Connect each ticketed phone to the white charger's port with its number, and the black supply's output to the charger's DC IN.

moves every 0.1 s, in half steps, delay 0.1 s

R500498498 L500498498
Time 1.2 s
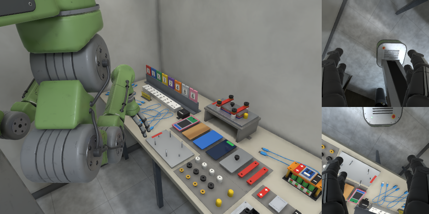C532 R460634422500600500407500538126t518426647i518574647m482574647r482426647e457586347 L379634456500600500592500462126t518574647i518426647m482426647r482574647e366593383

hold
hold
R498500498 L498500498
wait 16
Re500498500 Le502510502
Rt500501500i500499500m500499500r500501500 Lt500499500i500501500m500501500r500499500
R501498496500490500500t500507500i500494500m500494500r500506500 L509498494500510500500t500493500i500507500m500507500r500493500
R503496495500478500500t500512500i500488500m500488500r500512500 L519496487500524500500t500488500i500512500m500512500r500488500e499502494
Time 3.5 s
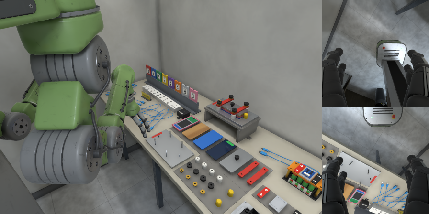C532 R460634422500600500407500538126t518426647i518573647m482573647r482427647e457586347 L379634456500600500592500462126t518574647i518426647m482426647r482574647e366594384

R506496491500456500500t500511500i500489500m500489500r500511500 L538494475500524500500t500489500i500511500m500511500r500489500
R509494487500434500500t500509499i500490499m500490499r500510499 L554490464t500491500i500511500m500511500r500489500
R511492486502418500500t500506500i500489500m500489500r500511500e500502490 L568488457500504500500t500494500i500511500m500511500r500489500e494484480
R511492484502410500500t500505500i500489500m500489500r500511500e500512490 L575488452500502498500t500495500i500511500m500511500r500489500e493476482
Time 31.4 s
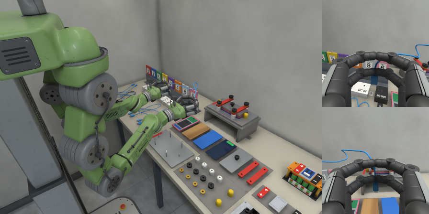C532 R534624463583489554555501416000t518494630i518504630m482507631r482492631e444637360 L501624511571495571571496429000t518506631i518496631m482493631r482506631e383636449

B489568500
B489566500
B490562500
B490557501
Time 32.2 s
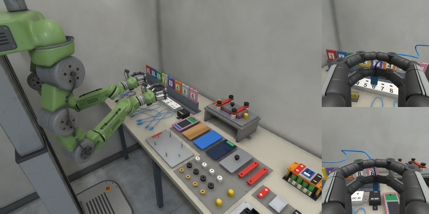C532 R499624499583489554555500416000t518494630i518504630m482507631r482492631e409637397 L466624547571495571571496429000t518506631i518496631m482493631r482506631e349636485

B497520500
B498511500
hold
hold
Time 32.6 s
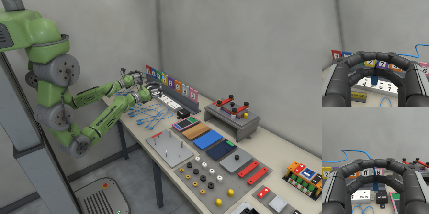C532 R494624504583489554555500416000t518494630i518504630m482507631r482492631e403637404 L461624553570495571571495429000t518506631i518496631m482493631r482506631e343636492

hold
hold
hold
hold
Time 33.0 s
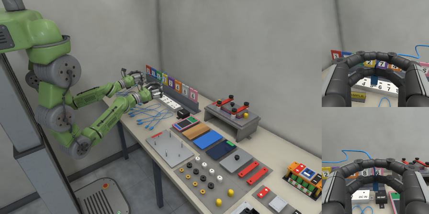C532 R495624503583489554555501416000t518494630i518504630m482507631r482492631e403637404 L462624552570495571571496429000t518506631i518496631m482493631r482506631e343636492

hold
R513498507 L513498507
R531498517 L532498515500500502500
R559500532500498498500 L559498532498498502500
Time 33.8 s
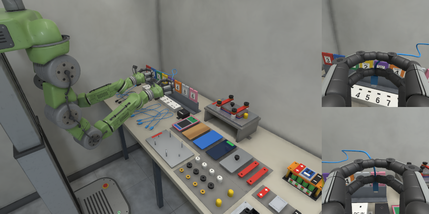C532 R514624515582487556556500417000t518494630i518504630m482507631r482492631e412637417 L480625563569497572572496431000t518506631i518496631m482493631r482506631e360636496

R603502564502496498500 L569558542497498504500
R602502563502496500500 L554582533
R598504562500496500500 L542596527
R583510553498494500500 L529592520500506500500
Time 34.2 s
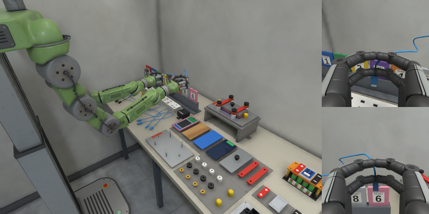C532 R535624528581486557558501419000t518494630i518504630m482507631r482492631e429634434 L494638571568499573573496432000t518506631i518496631m482493631r482506631e377635501

R565516542498494502500 L520578514500510500500
R540518526 L511564508498516500500
R518514512499496504500 L504550503498518500500
R504508503 L500536502500516500500
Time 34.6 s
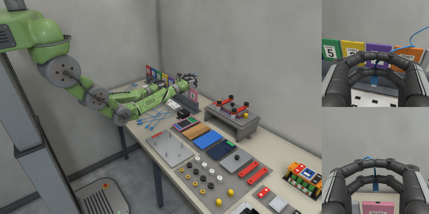C532 R547628536579487560561500420000t518494630i518504630m482507631r482492631e441627444 L499653574574499568568496426000t518506631i518496631m482493631r482506631e382634505

L498524500500512500500
L500512500
hold
hold
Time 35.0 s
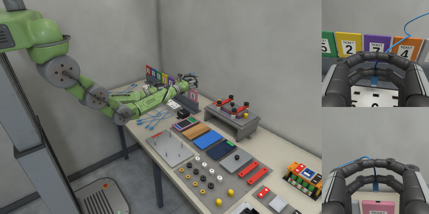C532 R548628536578488561562500421000t518494630i518504630m482507631r482492631e443627445 L499658574578499562562496422000t518506631i518496631m482493631r482506631e382635506

hold
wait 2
L496496497
R496494497
L498496498
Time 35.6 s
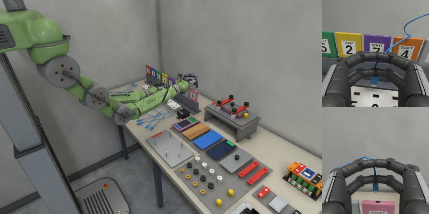C532 R548628536578488561562500421000t518494630i518504630m482507631r482492631e443627445 L499658574578499562562496422000t518506631i518496631m482493631r482506631e382635506

L498496498
hold
hold
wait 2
R495500495 L495500493500502500500
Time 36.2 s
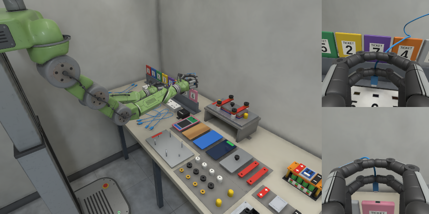C532 R548628536578488561562500421000t518494630i518504630m482507631r482492631e442627445 L499658574578499562562496422000t518506631i518496631m482493631r482506631e382635506

R491504492 L492504488
R490510488 L489506484500502500500
R490512488 L489508484502502498500
R492512490 L491510486
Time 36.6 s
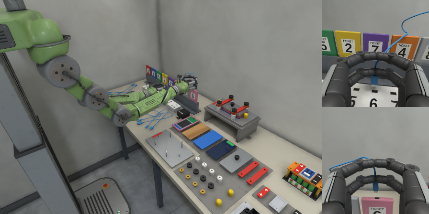C532 R547630534578488561562500421000t518494630i518504630m482507631r482492631e441628444 L498659572579499561561496421000t518506631i518496631m482493631r482506631e380635505

R495510497 L495510493
R496508499 L496508497
R498506500 L498506498
R498504498498500502500 L498504498
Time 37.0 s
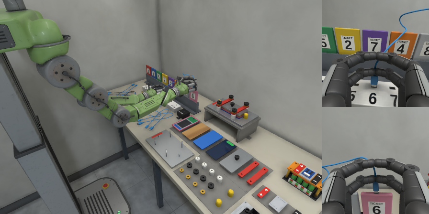C532 R546632534578487561562500421000t518494630i518504630m482507631r482492631e441628443 L497661571579498561561496421000t518506631i518496631m482493631r482506631e380636505

hold
hold
R496502499500500500500
hold
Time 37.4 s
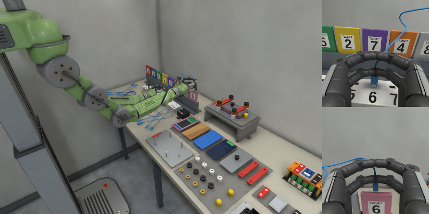C532 R546632534578488561561500421000t518494630i518504630m482507631r482492631e441628443 L497662571579498561561497421000t518506631i518496631m482493631r482506631e380636505

hold
hold
hold
R496508497500502502500 L498504500498500502500
R495518497500504502500 L500510500497500504500
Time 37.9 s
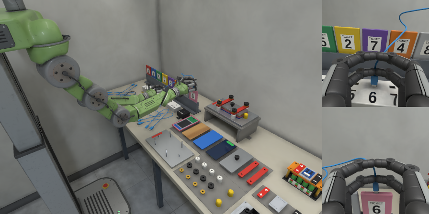C532 R546632534578488561561500421000t518494630i518504630m482507631r482492631e441628443 L497662571579498561561496421000t518506631i518496631m482493631r482506631e380636505

R495526497 L498518500499500506500
R495534497 L498528498t500493496i500511493m500511493r500489493
R496532497 L496538497t500496498i500507496m500507496r500493496
L496544497t500496497i500507495r500492495
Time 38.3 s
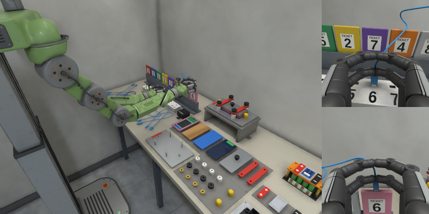C532 R545633533579487559560501420000t518494630i518504630m482507631r482492631e441628444 L497663571579499561561497421000t518506631i518496632m482493631r482506632e381635506

R502520500497500504500 L495540497t500495496i500509494m500509494r500491494
R502514502 Lm500510494r500490494
R502504502 L493534496t500494496i500510493m500511493r500489493
R503492505 L493530496t500493496i500511493m500512492r500488492
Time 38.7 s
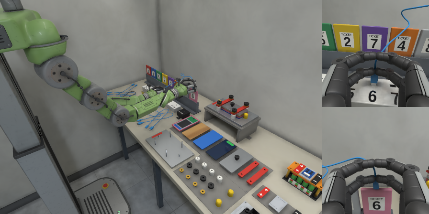C532 R545634533580488559560501420000t518494630i518504630m482507631r482492631e441628444 L498664571579498561561497421000t518506631i518496631m482492632r482507632e383634506

R504490503 L493518496i500512493m500513492r500487492
R502490502 L493506496t500492495i500512492m500514491r500486491
L493504496i500513491
Lt500491495i500514491m500515490r500485490
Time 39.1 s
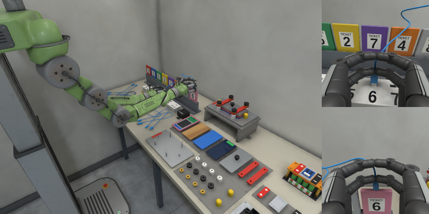C532 R546634533580490560560501420000t518494630i518504630m482507631r482492631e441628443 L498664571579501561561497421000t518506630i518496631m482492632r482507632e382635506

hold
hold
hold
L496504497
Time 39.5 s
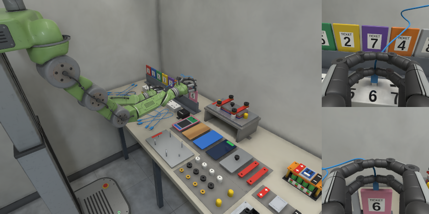C532 R546633533580489560560501420000t518494630i518504630m482507631r482492631e440629443 L497664571579501561561497421000t518506631i518496631m482492632r482507632e381635505

L496506497
L495510497499498504500
L493518494499496504500
L491528494
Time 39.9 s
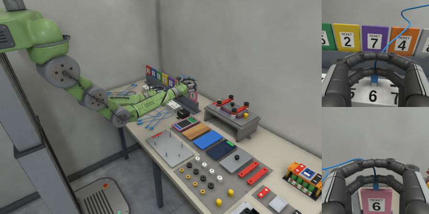C532 R546633533580489560560501420000t518494630i518504630m482507631r482492631e440628443 L497664571579501562562498422000t518506631i518496631m482492632r482507632e381635505

L491538494
L489546494
L489550494
hold
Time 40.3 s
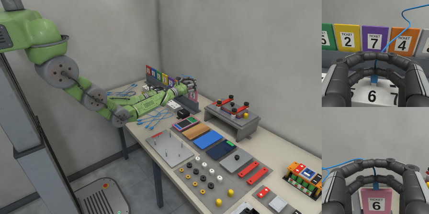C532 R545633533580489560560501420000t518494630i518504630m482507631r482492631e440628443 L498664571578499563563497422000t518506631i518496631m482492632r482507632e383634506

hold
L485544493
L485536493
L487524495
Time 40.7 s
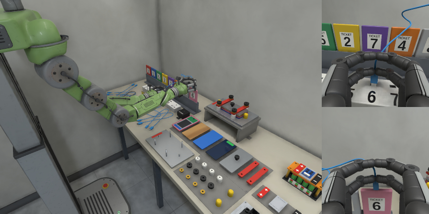C532 R545632533580489560560501420000t518494630i518504630m482507631r482492631e441628443 L498664571578499563563498422000t518506631i518496631m482492632r482507632e384634506

L491514496
L491512496
hold
L491512496500500502500
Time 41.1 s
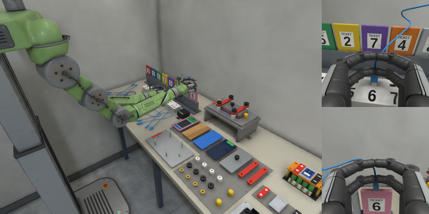C532 R546633533580489560560501420000t518494630i518504630m482507631r482492631e441628443 L498664571578501563563498422000t518506631i518496631m482492632r482507632e381635505

hold
hold
hold
hold
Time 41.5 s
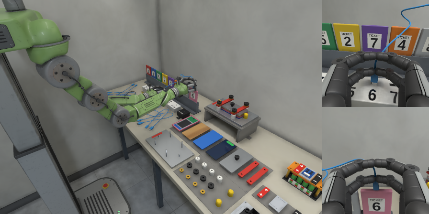C532 R546633533580489560560501420000t518494630i518504630m482507631r482492631e440628443 L497664571578501563563498422000t518506631i518496631m482492632r482507632e381635505

L494510499
L494504499
L496498499
L496492499
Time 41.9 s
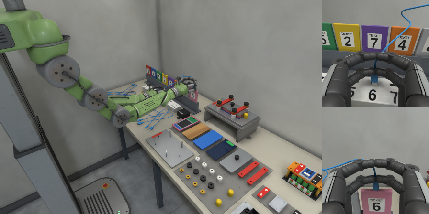C532 R546633533580489560560501420000t518494630i518504630m482507631r482492631e440628443 L497664571578502563563498422000t518506631i518496631m482492632r482507632e381635505

L498486500
L500480500
L500482500
L498486500
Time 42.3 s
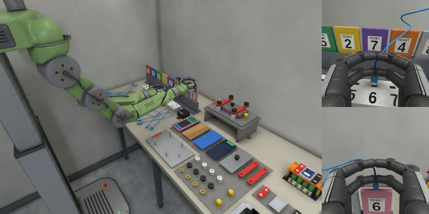C532 R546633534580489560560501420000t518494630i518504630m482507631r482492631e440629443 L497661571578502563563498422000t518506631i518496631m482492632r482507632e380636505

hold
L498496498
hold
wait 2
L493498507
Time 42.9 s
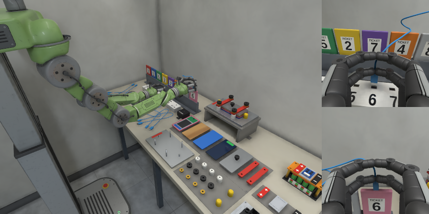C532 R546633534580489560560501420000t518494630i518504630m482507631r482492631e440629443 L498660571578502563563498422000t518506631i518496631m482492632r482507632e380636504

L489498514
L490506510
L496512501
L505510487
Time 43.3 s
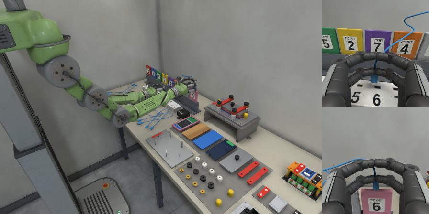C532 R546633534580489560560501420000t518494630i518504630m482507631r482492631e440629443 L496661573578502562562498422000t518506631i518496631m482492632r482507632e379636505

L513502478
hold
L501496494
L496492501
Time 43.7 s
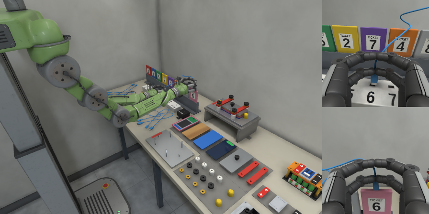C532 R546633533580489560560501420000t518494630i518504630m482507631r482492631e440629443 L498662570578502563563498422000t518506631i518496631m482492632r482507632e381635505

L495490505
L495492503
hold
hold
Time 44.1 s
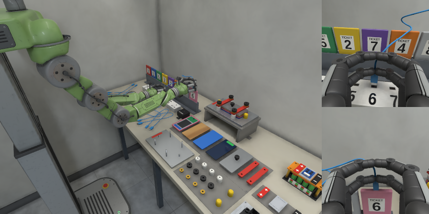C532 R546633534580489560560501420000t518494630i518504630m482507631r482492631e440629443 L498661571578502563563498422000t518506631i518496631m482492632r482507632e380635505

hold
L496498499503498496500
L494500499503496495500
L495502497504494493500
L495502495504494491500
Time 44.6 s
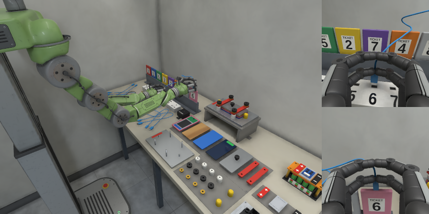C532 R546633534580489560560501420000t518494630i518504630m482507631r482492631e440629443 L497661571577500564564498423000t518506631i518496631m482492632r482507632e381635505

L497504495504496493500
L497508495
L498506498502500498500
L496506499
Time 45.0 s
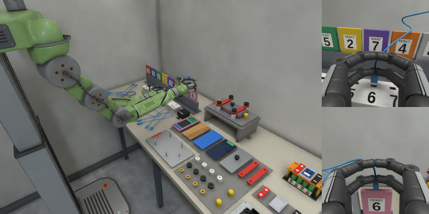C532 R546633534580489560560501420000t518494630i518504630m482507631r482492631e440629443 L497662571575495566566497425000t518506631i518496631m482492632r482507632e383635505

L498502500
hold
hold
hold
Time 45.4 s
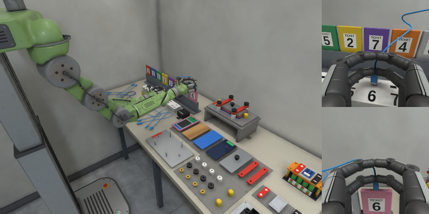C532 R546633534580489560560501420000t518494630i518504630m482507631r482492631e440629443 L497663571575495566566497425000t518506631i518496631m482492632r482507632e383634505

hold
hold
L496500499
hold
hold
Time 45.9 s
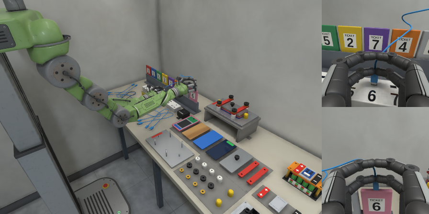C532 R546633534580489560560501420000t518494630i518504630m482507631r482492631e440629443 L497664571575495566566497425000t518506631i518496631m482492632r482507632e383635505

L498500498
hold
hold
L496492499
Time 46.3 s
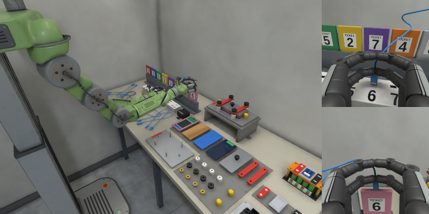C532 R546633533580489560560501420000t518494630i518504630m482507631r482492631e440628443 L497664571575495566566497425000t518506631i518496631m482492632r482507632e384634505

L496484497
L496480497
L499480496502500500500
hold
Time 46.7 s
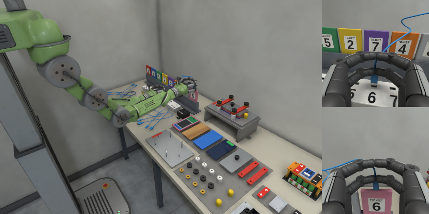C532 R546633534580489560560501420000t518494630i518504630m482507631r482492631e440629443 L497661570575495566566497425000t518506631i518496631m482492632r482507632e382635505

hold
L498496500
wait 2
L498500500
L498502500
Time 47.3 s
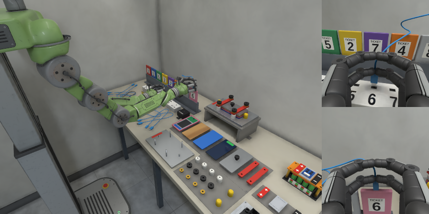C532 R546633534580489560560501420000t518494630i518504630m482507631r482492631e440629443 L497660570575495566566498425000t518506631i518496631m482492632r482507632e382635504

L500502502498500500500
L500504502
L500506500
L498510498
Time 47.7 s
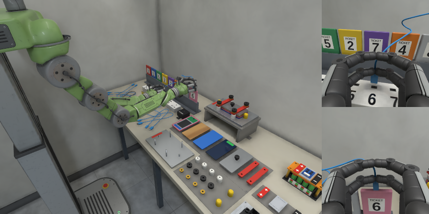C532 R546633534580489560560501420000t518494630i518504630m482507631r482492631e440629443 L497661571575495566566497425000t518506631i518496631m482492632r482507632e382635505

L498508498
L498506500
hold
hold
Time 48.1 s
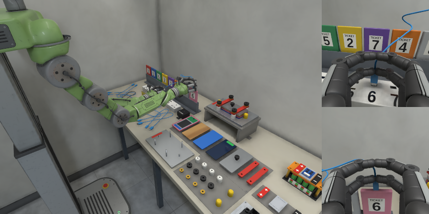C532 R546633534580489560560501420000t518494630i518504630m482507631r482492631e440629443 L497663571575495566566497425000t518506631i518496631m482492632r482507632e383634505

hold
hold
L496504497
L495510497
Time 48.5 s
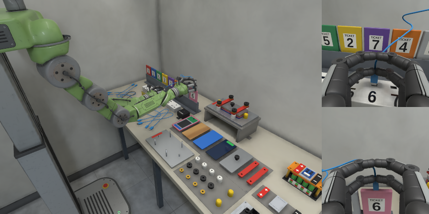C532 R546633533580489560560501420000t518494630i518504630m482507631r482492631e440629443 L497663571575495566566497425000t518506631i518496631m482492632r482507632e384634505

L495518497
L495526495
L493534494
L493540496
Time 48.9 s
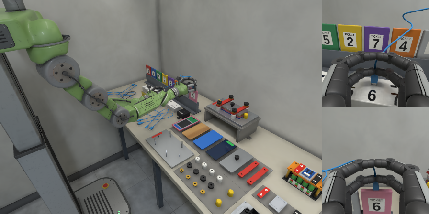C532 R545633533580489560560501420000t518494630i518504630m482507631r482492631e440628443 L497664571575494566566497425000t518506631i518496631m482492632r482507632e385634506

L491542496
L493536496
L493538496
L493536496
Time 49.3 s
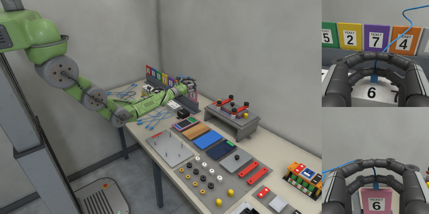C532 R545633533580489560560501420000t518494630i518504630m482507631r482492631e441628443 L497666571575493566566496425000t518506631i518496631m482492632r482507632e387633507

L492530498
L492520498
L494508499
L496498499
